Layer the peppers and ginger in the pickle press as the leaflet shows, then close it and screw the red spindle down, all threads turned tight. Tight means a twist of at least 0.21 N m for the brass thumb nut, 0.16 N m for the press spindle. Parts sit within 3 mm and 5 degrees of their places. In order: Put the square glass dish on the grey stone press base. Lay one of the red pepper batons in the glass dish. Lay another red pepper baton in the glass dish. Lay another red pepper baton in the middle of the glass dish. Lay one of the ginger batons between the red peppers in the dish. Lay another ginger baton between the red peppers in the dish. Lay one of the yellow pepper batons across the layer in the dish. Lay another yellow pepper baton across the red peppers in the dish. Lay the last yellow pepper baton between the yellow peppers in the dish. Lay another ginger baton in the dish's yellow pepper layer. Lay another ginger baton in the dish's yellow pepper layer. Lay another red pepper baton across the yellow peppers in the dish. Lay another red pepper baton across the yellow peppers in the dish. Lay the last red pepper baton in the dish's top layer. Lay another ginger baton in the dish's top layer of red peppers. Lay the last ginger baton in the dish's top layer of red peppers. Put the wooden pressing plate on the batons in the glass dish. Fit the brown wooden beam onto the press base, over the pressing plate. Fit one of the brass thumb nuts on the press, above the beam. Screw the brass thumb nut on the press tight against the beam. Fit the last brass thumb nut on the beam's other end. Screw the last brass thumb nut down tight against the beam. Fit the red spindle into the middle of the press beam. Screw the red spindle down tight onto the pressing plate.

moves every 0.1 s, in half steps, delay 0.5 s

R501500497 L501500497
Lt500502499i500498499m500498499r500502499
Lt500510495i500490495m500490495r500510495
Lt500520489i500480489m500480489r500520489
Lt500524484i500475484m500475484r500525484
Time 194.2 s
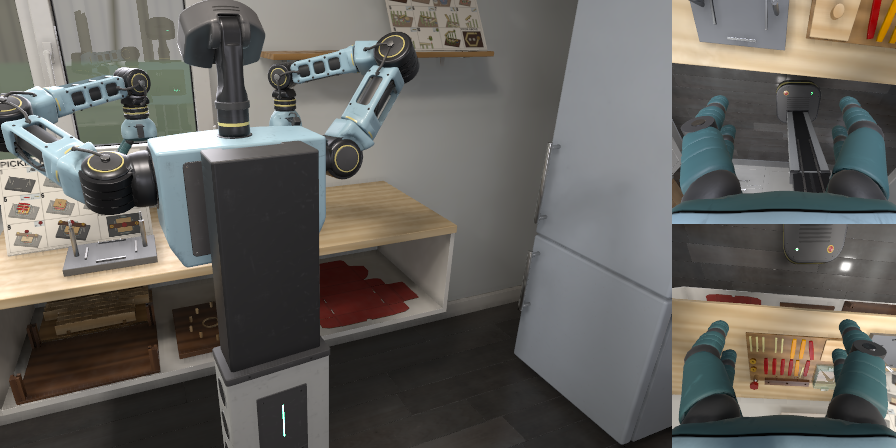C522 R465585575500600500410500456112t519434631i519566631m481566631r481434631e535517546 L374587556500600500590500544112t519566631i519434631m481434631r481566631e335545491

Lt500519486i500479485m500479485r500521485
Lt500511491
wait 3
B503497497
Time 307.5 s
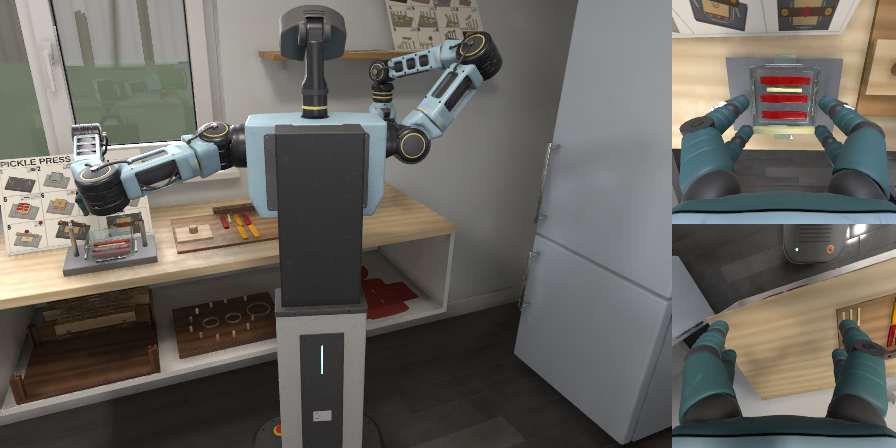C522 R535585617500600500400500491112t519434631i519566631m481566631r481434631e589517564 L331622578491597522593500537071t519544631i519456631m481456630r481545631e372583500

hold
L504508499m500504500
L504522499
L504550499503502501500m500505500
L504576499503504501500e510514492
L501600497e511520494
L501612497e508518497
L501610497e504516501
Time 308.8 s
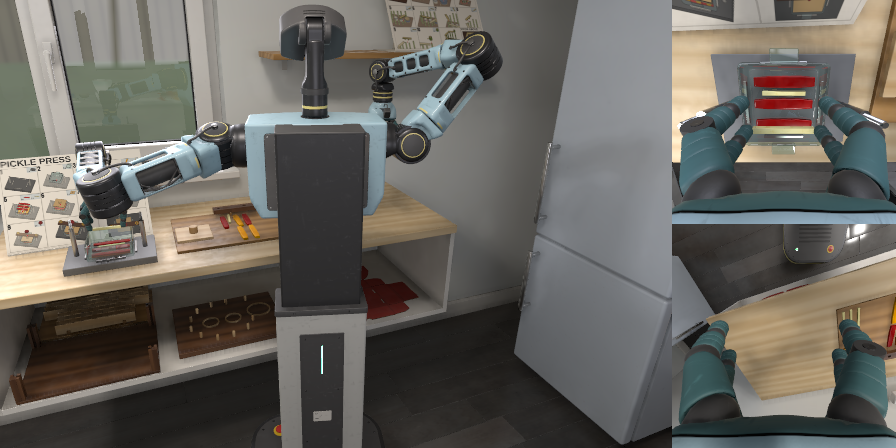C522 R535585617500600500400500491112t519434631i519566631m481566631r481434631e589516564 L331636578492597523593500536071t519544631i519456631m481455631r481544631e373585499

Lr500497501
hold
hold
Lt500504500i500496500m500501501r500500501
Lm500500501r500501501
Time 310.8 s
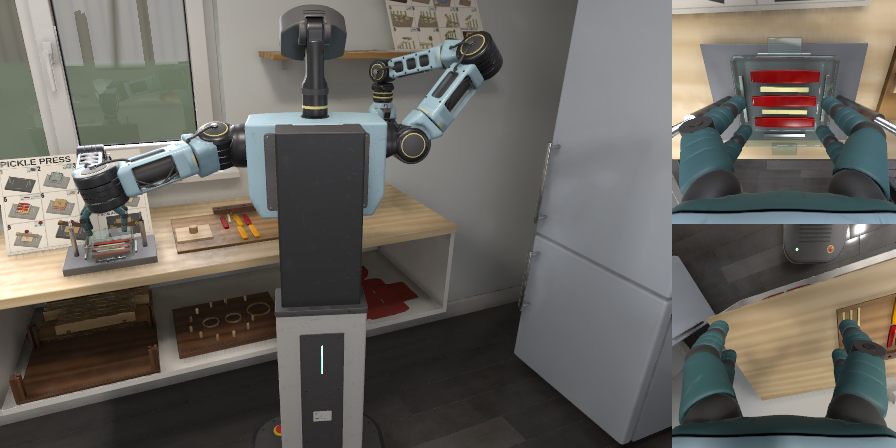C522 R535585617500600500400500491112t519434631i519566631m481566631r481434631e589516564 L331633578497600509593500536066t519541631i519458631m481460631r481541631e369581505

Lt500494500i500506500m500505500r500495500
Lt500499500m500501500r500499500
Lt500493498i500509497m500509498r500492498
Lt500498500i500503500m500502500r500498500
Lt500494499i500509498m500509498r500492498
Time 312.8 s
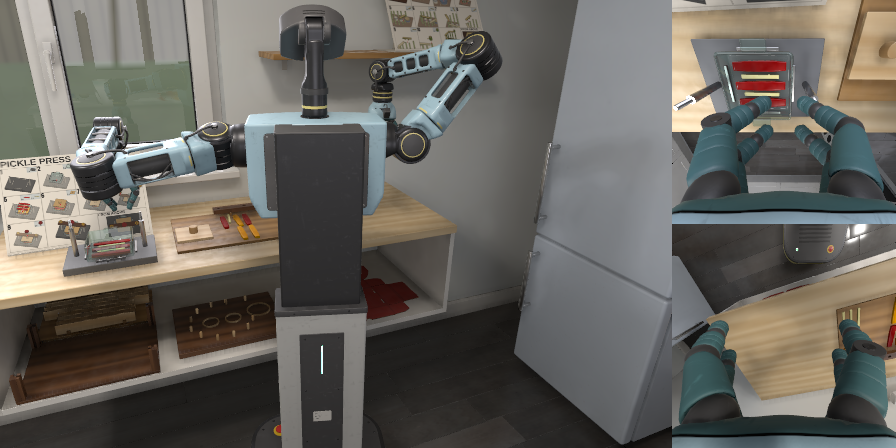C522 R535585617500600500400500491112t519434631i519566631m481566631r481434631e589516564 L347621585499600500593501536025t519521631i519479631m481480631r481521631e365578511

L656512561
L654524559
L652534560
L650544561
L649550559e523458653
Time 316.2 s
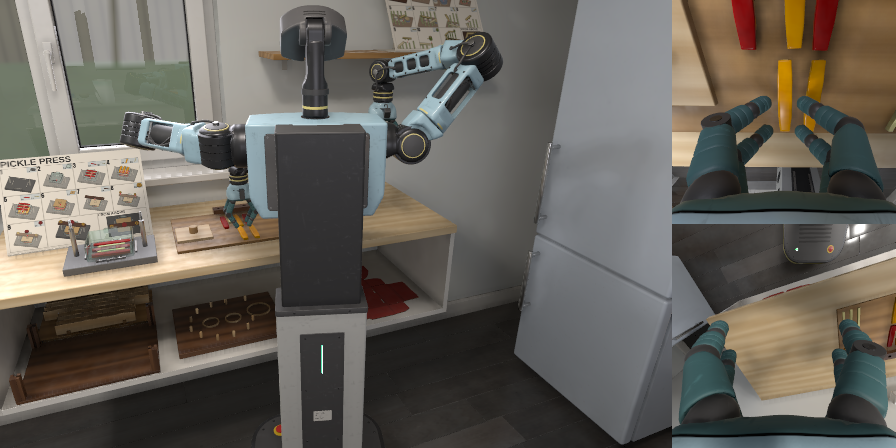C522 R535585617500600500400500491112t519434631i519566631m481566631r481434631e589517564 L422649618500600500593500536026t519521631i519479631m481480631r481521631e368566572

hold
hold
Lt500494500i500505500m500505500r500495500
hold
Li500505500r500495500
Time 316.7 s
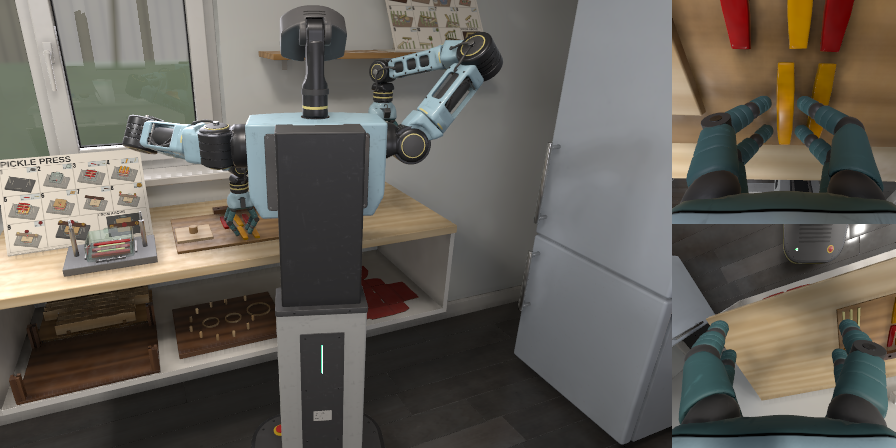C522 R535585617500600500400500491112t519434631i519566631m481566631r481434631e589517564 L422657617500600500592500538026t519521631i519479631m481480631r481521631e369569574

Lt500497499i500505499m500506499r500495499
Lt500496498i500507497m500507497r500494497
Lr500494498
Lm500506498
Li500506498
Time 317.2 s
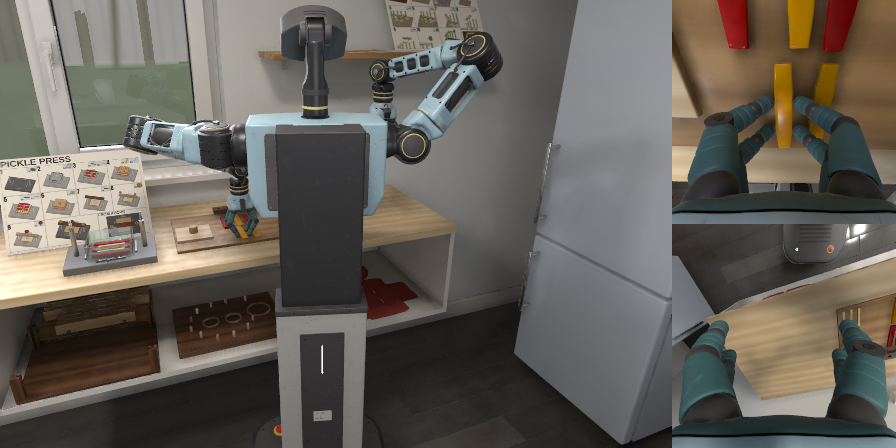C522 R535585617500600500400500491112t519434631i519566631m481566631r481434631e589517564 L422658617500600500592500538018t519516632i519482631m481482631r481517631e369569574

Lm500505499
Lr500496499
hold
L501498497
L502488499e501488504
L502472499
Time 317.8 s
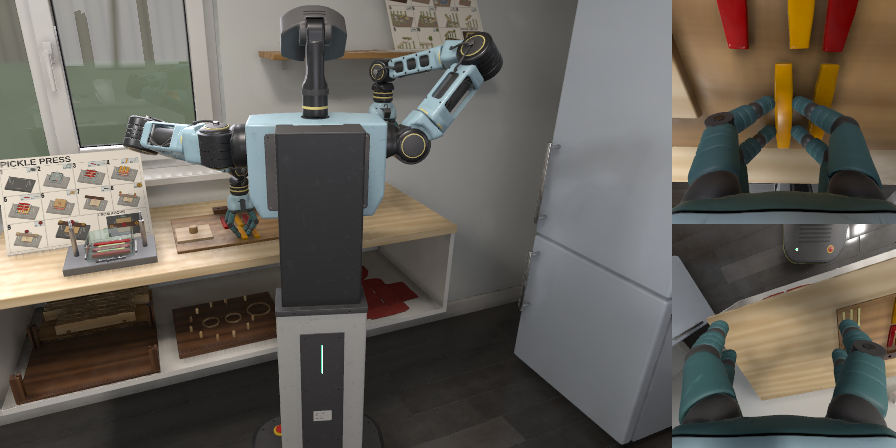C522 R535585617500600500400500491112t519434631i519566631m481566631r481434631e589517564 L422658617500600500592500538016t519516631i519483631m481484631r481516631e369569574

L500440500
L497414497
L487394492
L471388484
L441396470
L410408459
L384422447
L372432440
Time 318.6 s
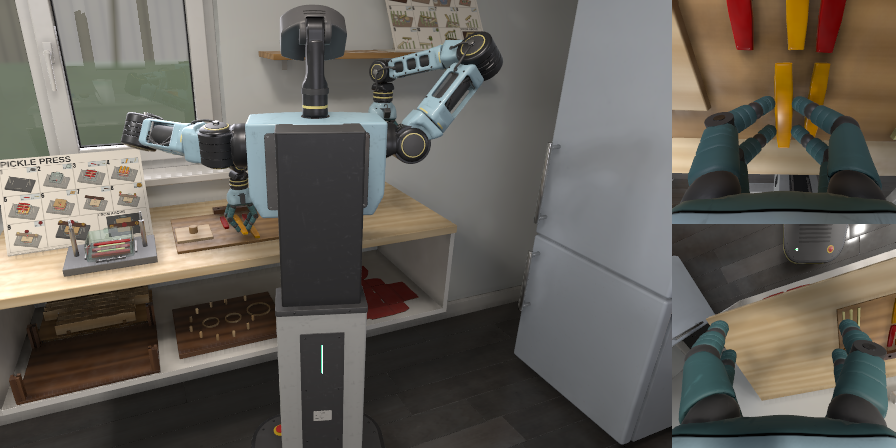C522 R535585617500600500400500491112t519434631i519566631m481566631r481434631e589516564 L422649618500600501592500538016t519516631i519483631m481484631r481516631e367565571

L364440437
L362446435
L359458434
L356468433497502503500e514546387
L354482432e520546398
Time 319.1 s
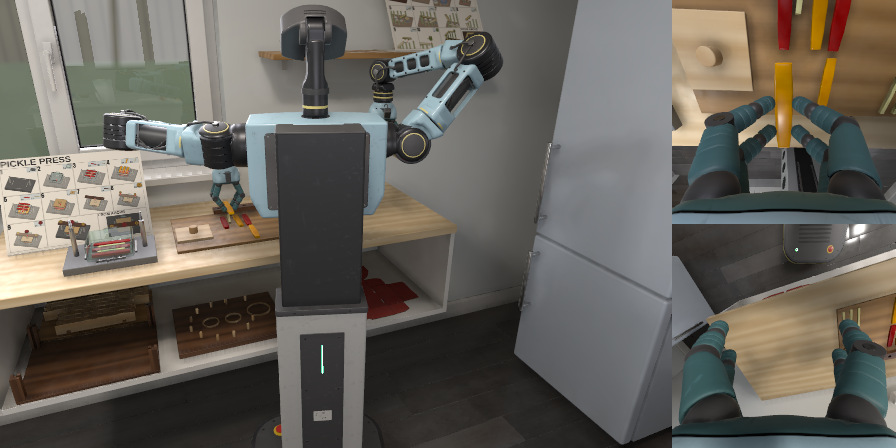C522 R535585617500600500400500491112t519434631i519566631m481566631r481434631e589516564 L409631612500600501592499538016t519516631i519483631m481484631r481516631e360565549

L354490432e524544409
L354498432e525536424
L354498432498500501500e524526435
L351500431e521520450
L353500430e518512460
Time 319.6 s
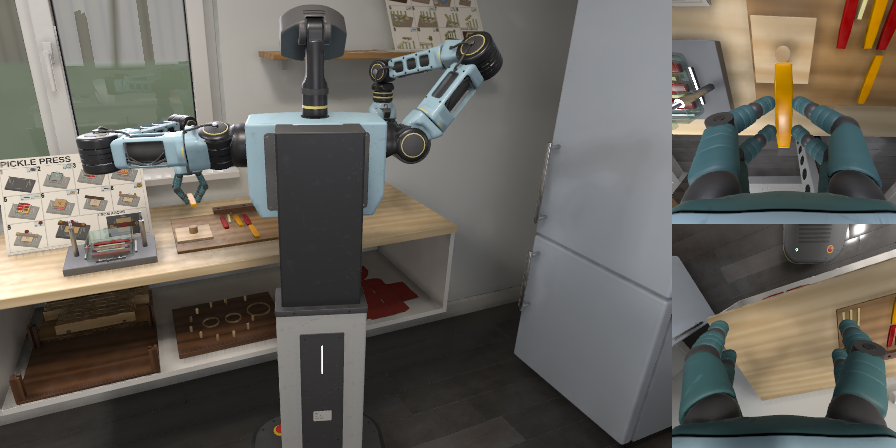C522 R535585617500600500400500491112t519434631i519566631m481566631r481434631e589516564 L382622600501600501593499538016t519516631i519483631m481484631r481516631e360573524

L359500434e512510475
L371500439
L398498450
L428498463
L458498476
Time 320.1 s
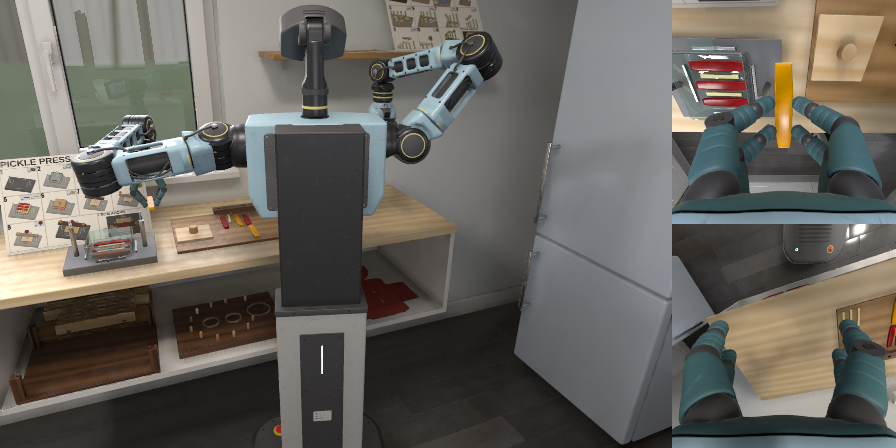C522 R535585617500600500400500491112t519434631i519566631m481566631r481434631e589516564 L358621589501600501593499537016t519516631i519483631m481484631r481516631e364578514

hold
hold
hold
hold
hold
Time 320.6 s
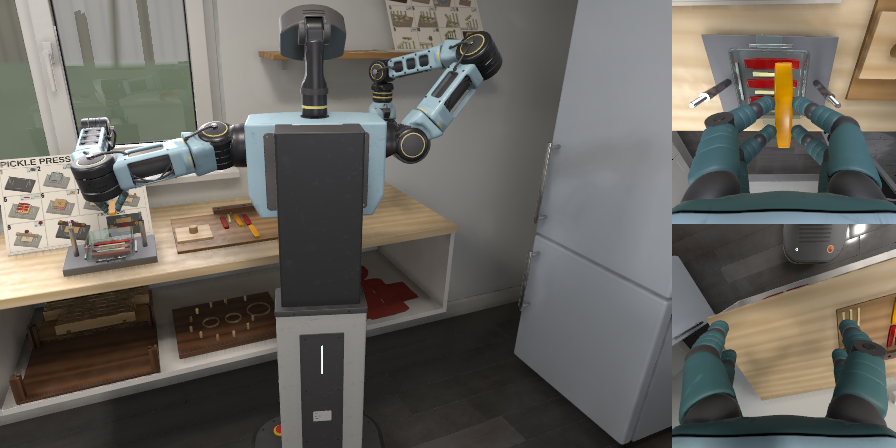C522 R534585617500600500400500491112t519434631i519566631m481566631r481434631e589516564 L334622579501600501593499537016t519516631i519483631m481484631r481516631e366579510

hold
hold
hold
L504496499t500497499r500495498
hold
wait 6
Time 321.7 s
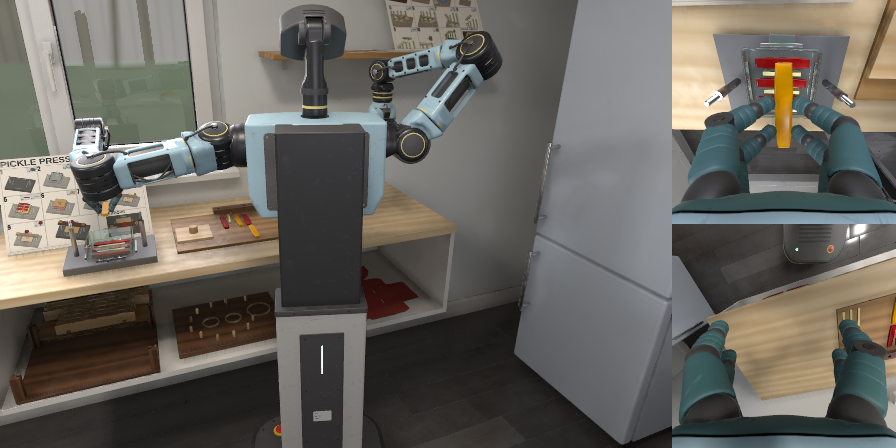C522 R535585617500600500400500491112t519434631i519566631m481566631r481434631e589516564 L332622578500600500593500537016t519516631i519483631m481484631r481516631e366578510

hold
L503510497500502500500
L503524497
L503552497501504502500
L503578497e506510492
L503600497e504510494
L503612497e502510499
L502606495e501508502
L502592495e499506504
L503570497e499506504
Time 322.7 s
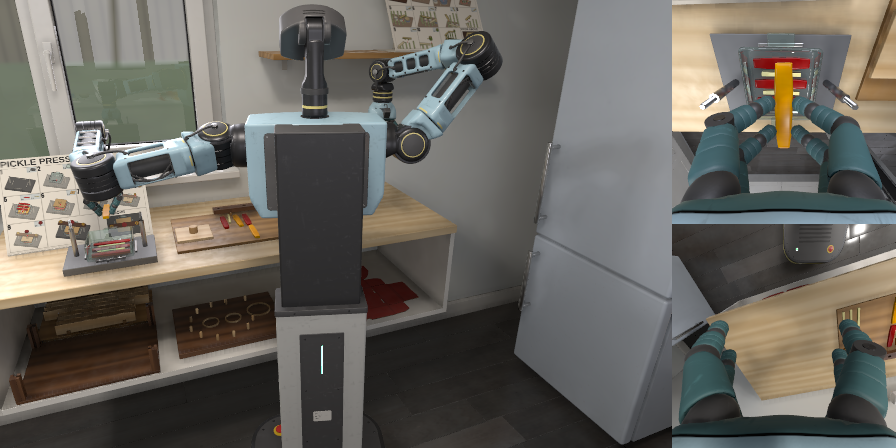C522 R535585617500600500400500491112t519434631i519566631m481566631r481434631e589516564 L332626578500600500593500536016t519516631i519483631m481484631r481516631e366578509

L503550497t500498500i500504499m500504499r500496499
L503530497t500499500i500501500m500501500r500499500
Lt500501500i500499500m500499500r500501500
Lt500502500i500497500m500497500r500503500
hold
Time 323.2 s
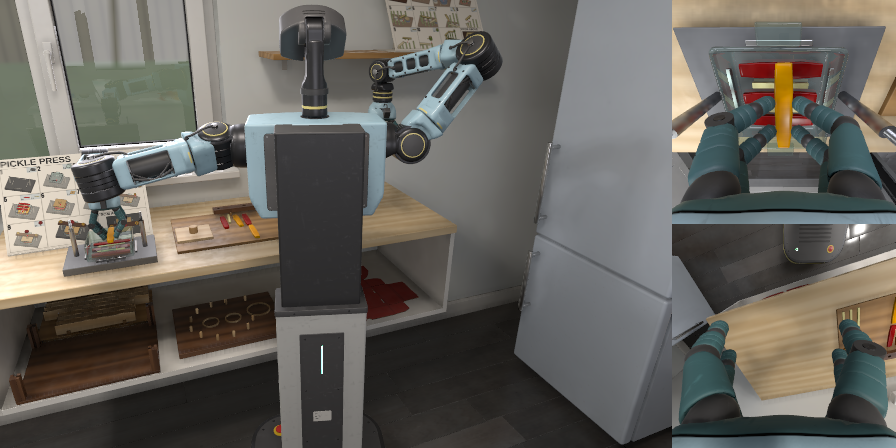C522 R535585617500600500400500491112t519434631i519566631m481566631r481434631e589516564 L332646578500600500593500536016t519516631i519483631m481484631r481516631e366580510

Lm500498500
Lt500501500i500501500
Li500501500
Lt500502500
L504498501502500495500
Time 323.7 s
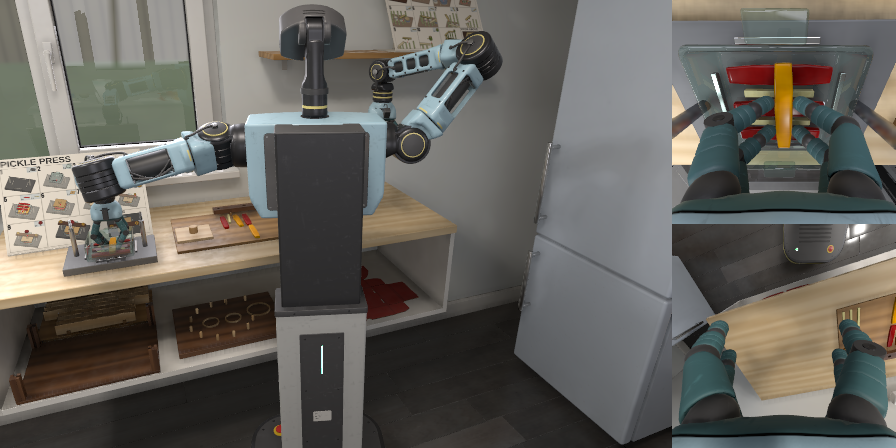C522 R535585617500600500400500491112t519434631i519566631m481566631r481434631e589516564 L332651577500600500593500536021t519518631i519480631m481482631r481519631e366580510

L504496501504500488500m500498500
L510494503507498478500
L514492504512498468500t500499500
L518490504516498461500
L519490506517500458500e499516511
L516492505515500463500m500501500e499514511
L514492504512500473500t500501500i500499500
L509494501507500483500
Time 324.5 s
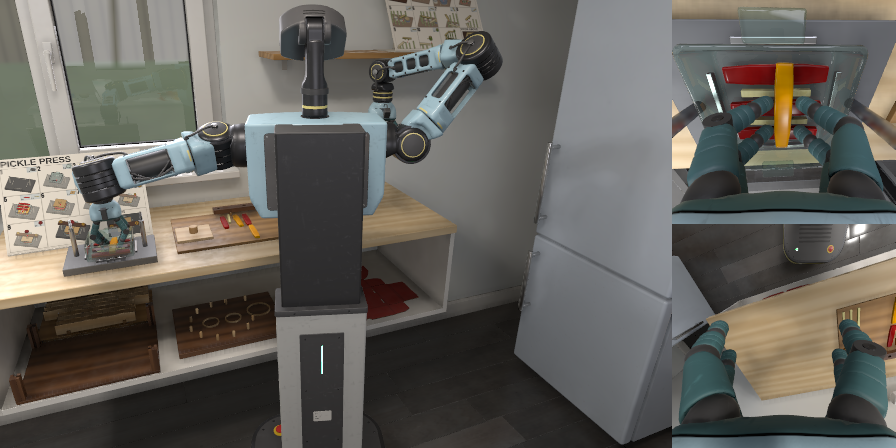C522 R535585617500600500400500491112t519434631i519566631m481566631r481434631e589516564 L334650578508600503593491536022t519520631i519481631m481480631r481519631e366580511

L506496500505500490500r500501500
L499496498505500490500
L494498494506500487500
L489498493507500483500m500499500
L487498492506500481500
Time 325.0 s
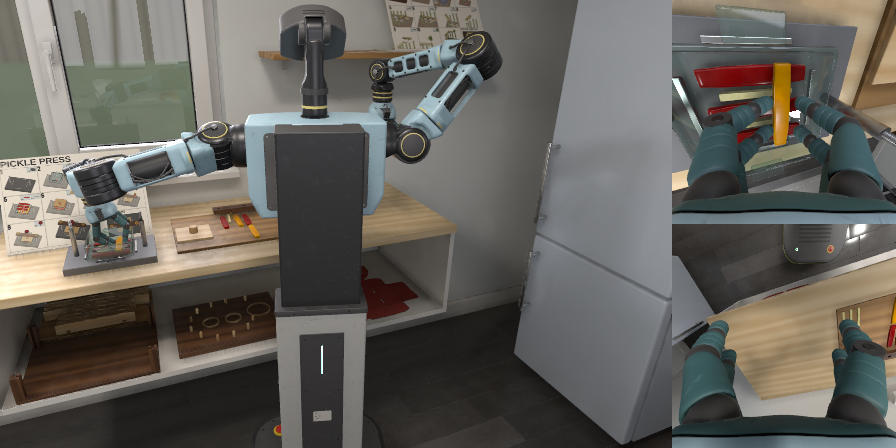C522 R535585617500600500400500491112t519434631i519566631m481566631r481434631e589516564 L337649579530595512588468534022t519519631i519481631m481480631r481519631e366583512

L490496495506500485500
hold
hold
Lt500495500i500504500m500504500r500496500
hold
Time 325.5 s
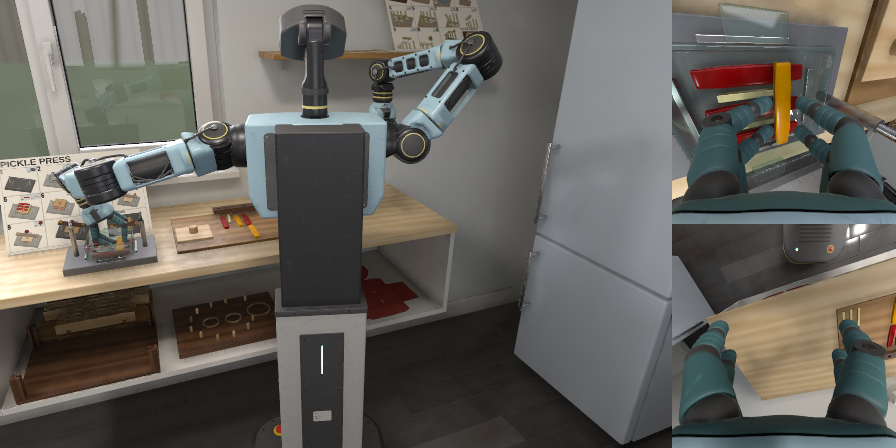C522 R535585617500600500400500491112t519434631i519566631m481566631r481434631e589516564 L336649579537592515585460533023t519520631i519480631m481480631r481520631e365583514

Li500504500m500504500r500496500
Lt500499500i500502500m500502500r500499500
Lt500496499i500506498m500506498r500494498
Lt500499500i500502500m500502500r500498500
L504498499t500496498i500506498m500506498r500494498
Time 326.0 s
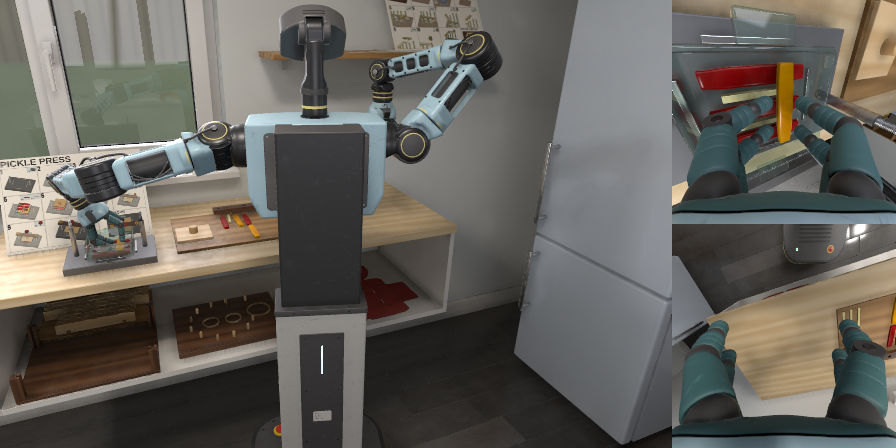C522 R535585617500600500400500491112t519434631i519566631m481566631r481434631e589516564 L335648579542589517583455532018t519516631i519483631m481482631r481518631e364582516

L509500501502500499500t500501501i500498501m500498501r500502501
L516502503501500497500i500498501m500499501r500501501
L521502506
L521500506501500497500t500501500
L516500503
L511498501
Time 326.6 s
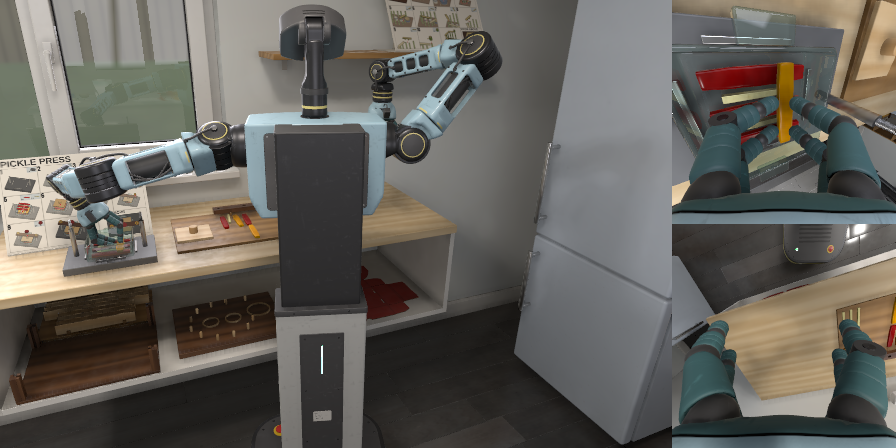C522 R535585617500600500400500491112t519434631i519566631m481566631r481434631e589516564 L335648579542589517583455532008t519512630i519488630m481487630r481513630e364582516

hold
hold
hold
L499488496
L494478494498500505500
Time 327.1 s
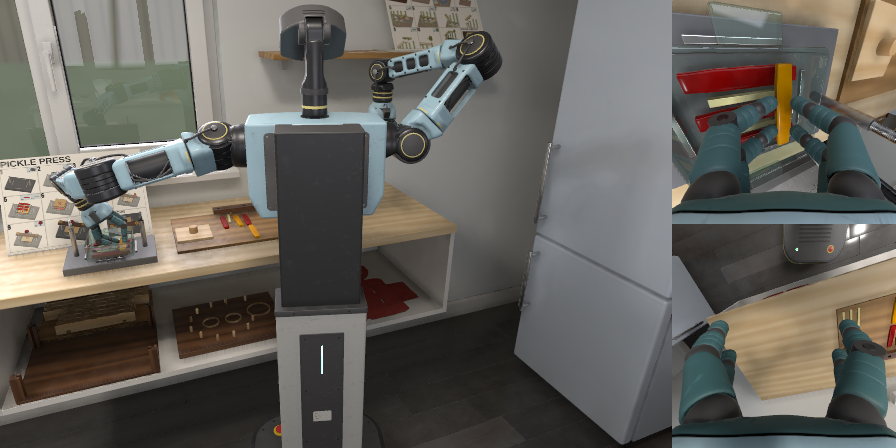C522 R535585617500600500400500491112t519434631i519566631m481566631r481434631e589516564 L338649580543589517583453532012t519514631i519486631m481485631r481514631e365583515

L489470491492500520500
L484464491485500537500e507492477
L480462490480500551500e509490471
L480456490477500561500t500506500i500494500m500494500r500506500e509488471
L480440490478500558500e507484477
L483420493481500551500e503482484
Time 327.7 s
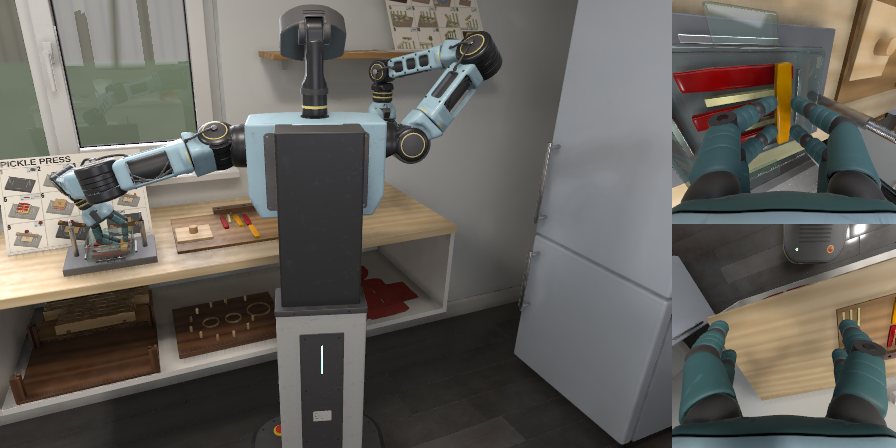C522 R535585617500600500400500491112t519434631i519566631m481566631r481434631e589516564 L338648580543589517583454532013t519514631i519485631m481485631r481514631e365583515

L488402496488500534500r500503500e501486491
L494396496492500520500t500501500e497486499
L499410496e497492503
L501432497
L501458497
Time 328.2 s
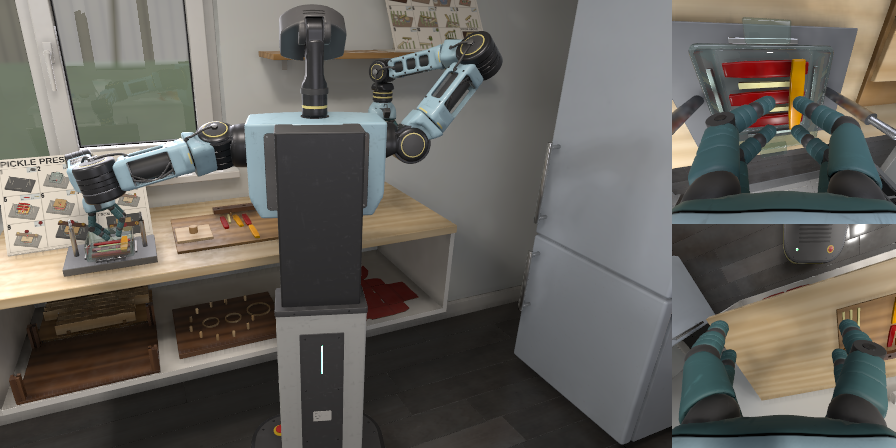C522 R535585617500600500400500491112t519434631i519566631m481566631r481434631e589516564 L333641578515599506592484536020t519518631i519482631m481482631r481518631e366581510

hold
hold
hold
hold
L504498499
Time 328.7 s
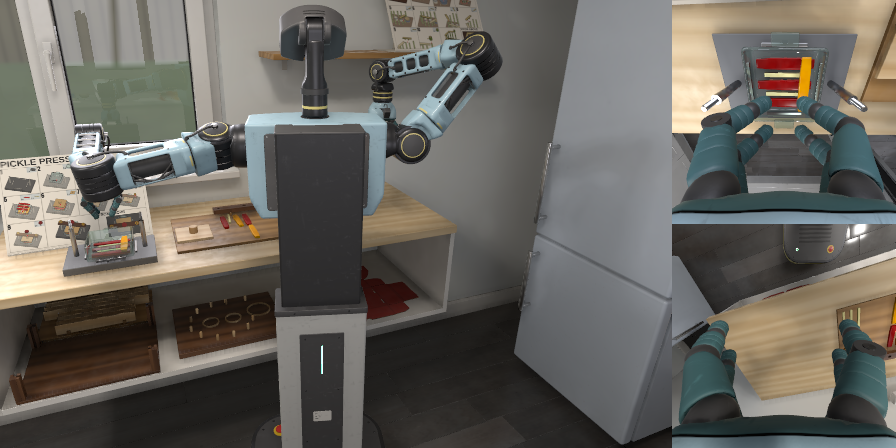C522 R535585617500600500400500491112t519434631i519566631m481566631r481434631e589516564 L331624577499600500593501536025t519521631i519480631m481480631r481521631e366578509

hold
hold
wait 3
B496493500
B491482500
B487474500
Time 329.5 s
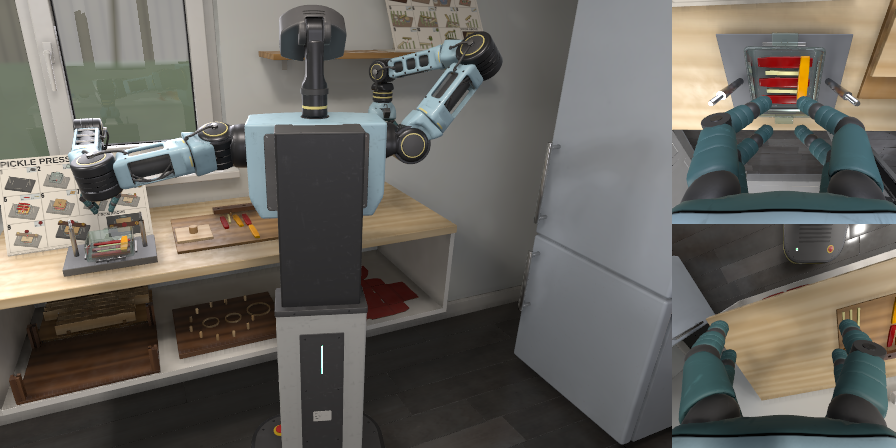C522 R535585617500600500400500491112t519434631i519566631m481566631r481434631e589516564 L331622577500600500593500536025t519521631i519480631m481480631r481521631e366578510

B488477499
hold
hold
hold
hold
hold
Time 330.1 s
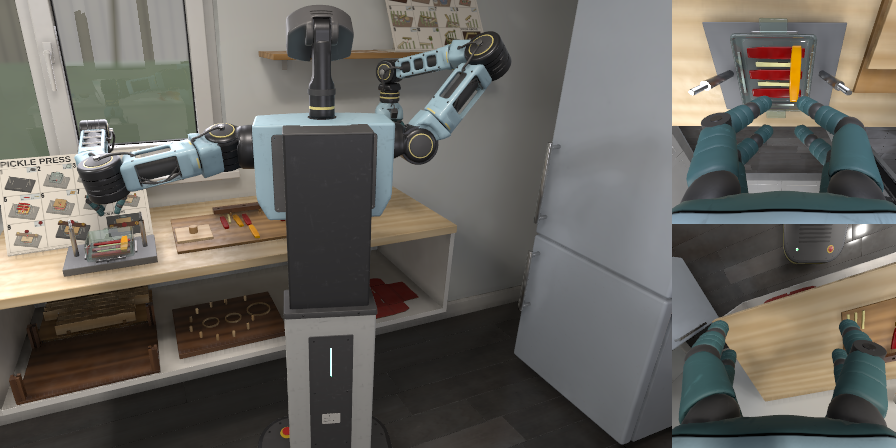C522 R542585614500600500400500491112t519434631i519566631m481566631r481434631e595517561 L338622574500600500593500536025t519521631i519480631m481480631r481521631e372578507

hold
hold
hold
hold
hold
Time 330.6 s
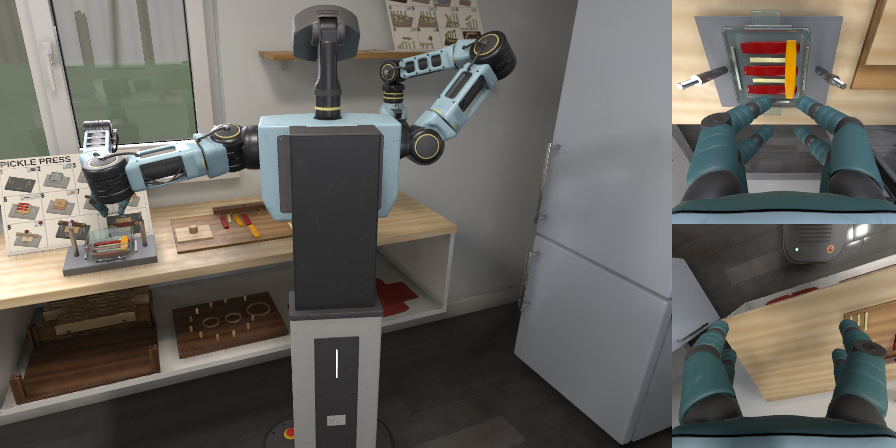C522 R542585614501600500400501491112t519434631i519566631m481566631r481434631e598516560 L339623574500600500593500536025t519521631i519480631m481480631r481521631e375578506

hold
hold
L506496498
L514498504
L525500511
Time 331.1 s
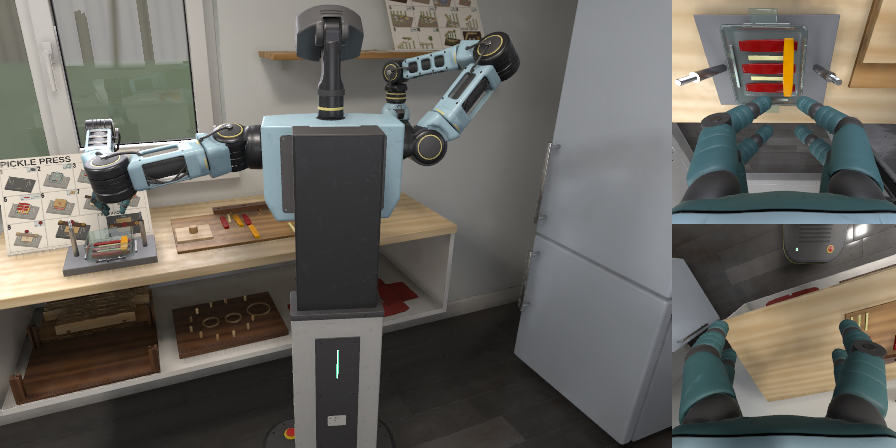C522 R544585613500600500400500491112t519434631i519566631m481566631r481434631e598516560 L340622574500600500593500536025t519521631i519480631m481480631r481521631e375578506

L553500524
L578498537
L606496550e494498513
L624496559e489498525
L635498566e485492535
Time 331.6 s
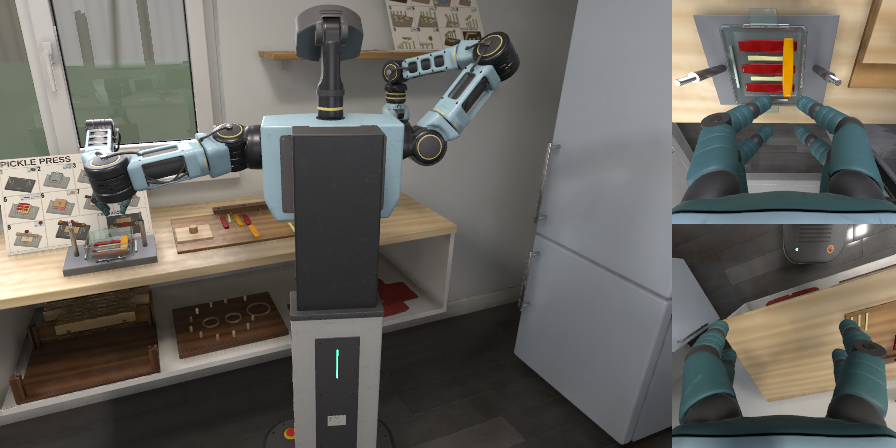C522 R544585613500600500400500491112t519434631i519566631m481566631r481434631e598516560 L341622574500600500593500536025t519521631i519480631m481480631r481521631e375578506

L638498569e480486547
L640500568e478480558
L640500568e477478569
L642504568
L641510566
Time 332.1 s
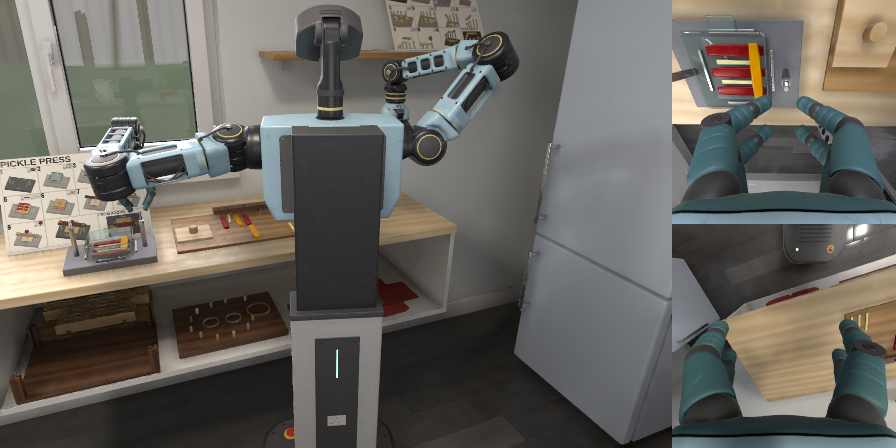C522 R544585613500600500400500491112t519434631i519566631m481566631r481434631e598516560 L359621584499600500593501536025t519521631i519480631m481479631r481521631e373577509

L639518566
L639526566
L637532567
L637536567
L637538565
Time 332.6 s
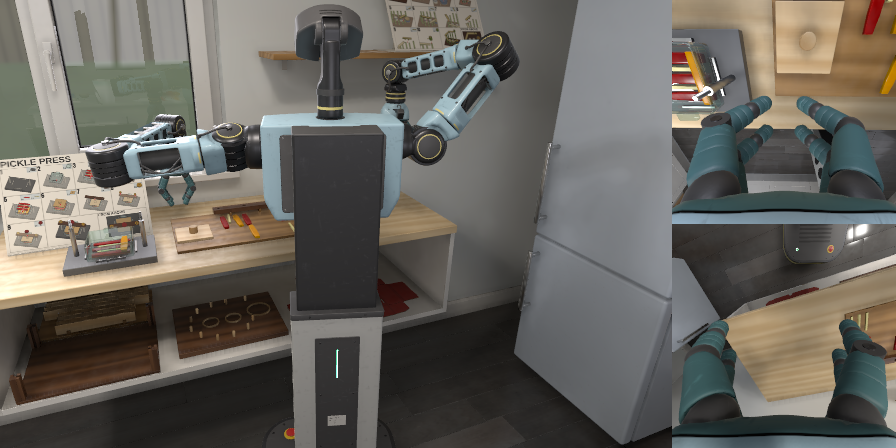C522 R544585613500600500400500491112t519434631i519566631m481566631r481434631e598516560 L385622597499600500593501536025t519521631i519480631m481479631r481521631e369572523

L637540565
L629550561
L616562555e554494625
L588578542e549506599
L560588526504498499500e539516571
